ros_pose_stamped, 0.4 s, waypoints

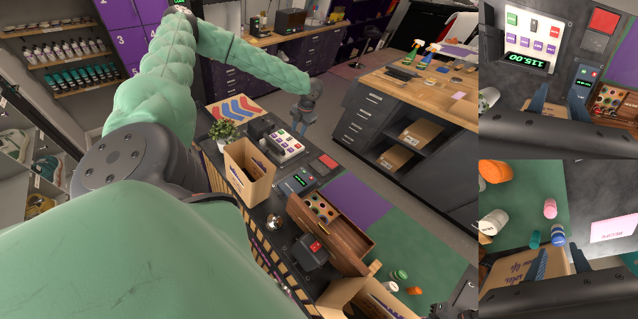R 511 -306 969, -34 1 -94, -2 -100 0, 44. L 702 429 1133, 0 0 -100, 0 -100 0, 40. Base. Head 55 50. Camera 107 63 1692, 36 53 -77, 82 -57 -1
right_pose: {position: {x: 0.5105, y: -0.3055, z: 0.9688}, orientation: {x: -0.985, y: 0.011, z: 0.174, w: 0.004}}
right_gripper: {position: 0.0436}
left_pose: {position: {x: 0.7024, y: 0.4290, z: 1.1333}, orientation: {x: 1.000, y: 0.000, z: -0.002, w: 0.000}}
left_gripper: {position: 0.0399}
base: {forward: 0.0000, left: 0.0000, turn_left: 0.000}
head: {pan: 0.959, tilt: 0.872}

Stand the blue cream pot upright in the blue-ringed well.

right_pose: {position: {x: 0.5107, y: -0.3075, z: 0.9660}, orientation: {x: -0.985, y: 0.011, z: 0.173, w: 0.003}}
left_pose: {position: {x: 0.7029, y: 0.4295, z: 1.1327}, orientation: {x: 1.000, y: 0.000, z: -0.002, w: 0.001}}
